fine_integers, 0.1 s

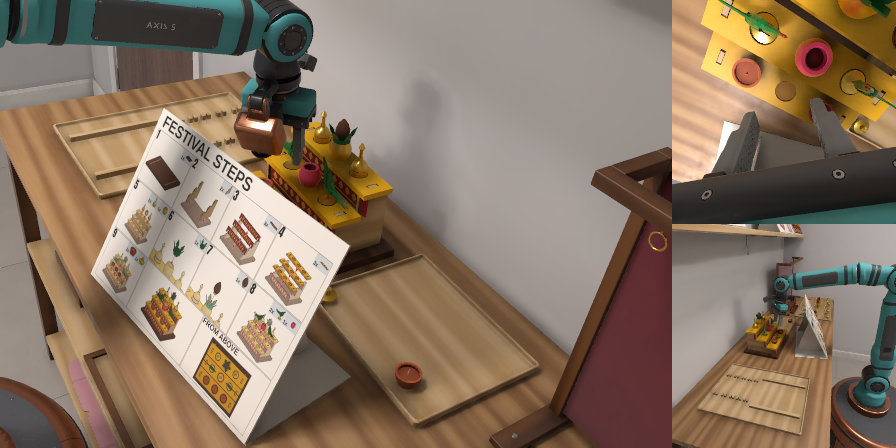R 638 237 938, 8 7 -99, 88 -48 3, 51. Base. Camera 457 -769 1543, 23 78 -59, 97 -21 10
63837,23666,93835,-26786,-15926,-1605,5124,0,0,0

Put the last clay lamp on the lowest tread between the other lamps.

66234,17645,94196,-23043,-21318,-926,5124,17,15,0
